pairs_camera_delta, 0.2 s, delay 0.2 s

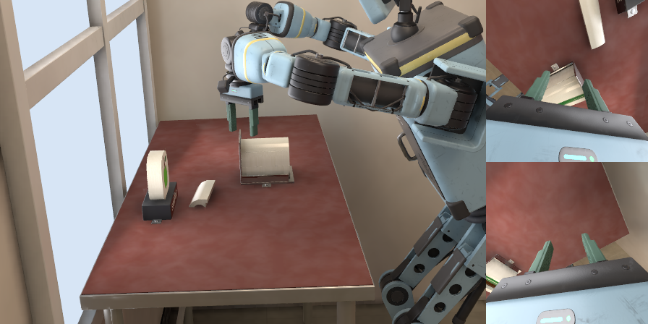R 61 -282 2186, 4 94 33, 41 -32 85, 56. L 1 -87 1719, 5 94 35, -73 -20 65, 64. Base. Camera 1556, -5 -94 -34

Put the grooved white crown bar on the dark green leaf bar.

R: position x=+0 y=+0 z=+0 | L: position x=-77 y=+68 z=-5 rotation rx=-1.5 ry=-24.5 rz=-8.5
